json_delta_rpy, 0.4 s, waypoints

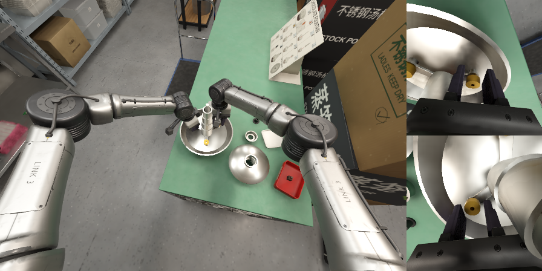R 599 -42 90, -19 -1 -98, -7 100 0, 33. L 573 75 90, 10 -16 -98, 83 56 0, 33. Base. Camera 221 4 716, 43 3 -90, 6 -100 0

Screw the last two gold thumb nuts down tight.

{"right": {"position": {"x": 0.2, "y": 0.0, "z": 0.1}, "rotation": {"roll": 0.0, "pitch": 0.0, "yaw": -0.1}, "grip": 0.01}, "left": {"position": {"x": 0.1, "y": -0.1, "z": 0.0}, "rotation": {"roll": 0.0, "pitch": 0.0, "yaw": -0.1}, "grip": 0.00}, "base": {"forward": 0.0, "left": -0.1, "turn_left": 0.0}}
